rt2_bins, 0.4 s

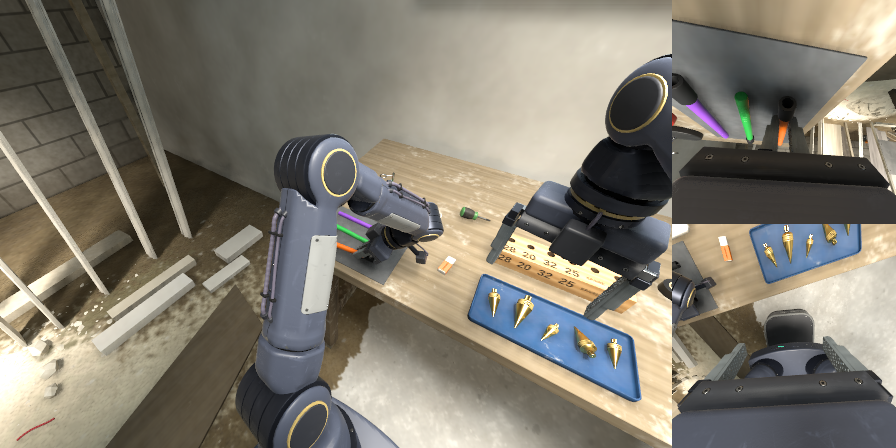R 376 27 296, 0 0 -100, 0 -100 0, 110. L 431 375 25, -19 60 -78, -96 -29 0, 13. Camera 31 61 596, 51 52 -68, 71 -70 0

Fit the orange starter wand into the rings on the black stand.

0 128 128 128 128 128 128 0 133 133 182 112 102 150 254
